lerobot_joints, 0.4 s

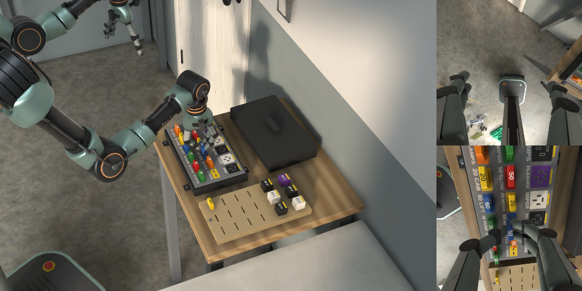R joints 20 15 85 12 -100 25, 536 -343 59, 8 -4 -100, 89 -45 9, 2, tips 0 -9 144, 12 10 146, -12 10 146. L joints 48 -20 62 -14 -111 100, 617 70 195, 0 0 -100, 0 -100 0, 126, tips 0 75 145, 12 -74 147, -12 -74 147. Torso joints 856. Base. Camera -318 -1155 1243, 53 46 -71, 66 -75 1
{"right_j1.pos": 19.5, "right_j2.pos": 14.7, "right_j3.pos": 85.0, "right_j4.pos": 12.4, "right_j5.pos": -99.9, "right_j6.pos": 24.9, "right_grip.pos": 1, "right_thumb_x.pos": 0.0, "right_thumb_y.pos": -9.0, "right_thumb_z.pos": 143.9, "right_index_x.pos": 11.5, "right_index_y.pos": 9.5, "right_index_z.pos": 145.8, "right_middle_x.pos": -11.5, "right_middle_y.pos": 10.2, "right_middle_z.pos": 145.6, "left_j1.pos": 48.0, "left_j2.pos": -19.8, "left_j3.pos": 61.9, "left_j4.pos": -14.1, "left_j5.pos": -111.0, "left_j6.pos": 99.8, "left_grip.pos": 100, "left_thumb_x.pos": 0.0, "left_thumb_y.pos": 75.1, "left_thumb_z.pos": 145.4, "left_index_x.pos": 11.5, "left_index_y.pos": -74.1, "left_index_z.pos": 146.5, "left_middle_x.pos": -11.5, "left_middle_y.pos": -74.1, "left_middle_z.pos": 146.5, "t1.pos": 855.6, "forward.pos": 0.0, "left.pos": 0.0, "turn_left.pos": 0.0}

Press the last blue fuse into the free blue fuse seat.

{"right_j1.pos": 19.2, "right_j2.pos": 14.8, "right_j3.pos": 84.7, "right_j4.pos": 12.4, "right_j5.pos": -99.2, "right_j6.pos": 24.9, "right_grip.pos": 0, "right_thumb_x.pos": 0.0, "right_thumb_y.pos": 29.5, "right_thumb_z.pos": 114.3, "right_index_x.pos": 11.5, "right_index_y.pos": -22.3, "right_index_z.pos": 125.7, "right_middle_x.pos": -11.5, "right_middle_y.pos": -23.0, "right_middle_z.pos": 124.5, "left_j1.pos": 48.1, "left_j2.pos": -19.8, "left_j3.pos": 61.8, "left_j4.pos": -14.1, "left_j5.pos": -111.0, "left_j6.pos": 99.9, "left_grip.pos": 100, "left_thumb_x.pos": 0.0, "left_thumb_y.pos": 75.2, "left_thumb_z.pos": 145.4, "left_index_x.pos": 11.5, "left_index_y.pos": -74.1, "left_index_z.pos": 146.5, "left_middle_x.pos": -11.5, "left_middle_y.pos": -74.1, "left_middle_z.pos": 146.5, "t1.pos": 855.6, "forward.pos": 0.1, "left.pos": 0.1, "turn_left.pos": 0.0}
